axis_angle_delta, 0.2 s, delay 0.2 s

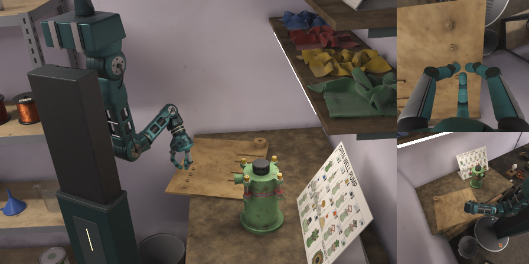R 336 -91 66, 0 0 -100, 38 93 0, 11, tips 0 -14 152, 12 7 152, -12 7 152. Base. Camera -928 -946 1041, 75 46 -47, 48 -87 -8

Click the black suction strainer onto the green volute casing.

position: -0.1 -0.1 -2.3; gripper: 1.2; thumb: 0.0 0.0 0.1; index: 0.0 0.1 0.0; middle: 0.0 0.1 0.0
base: 0.0 0.0 0.0
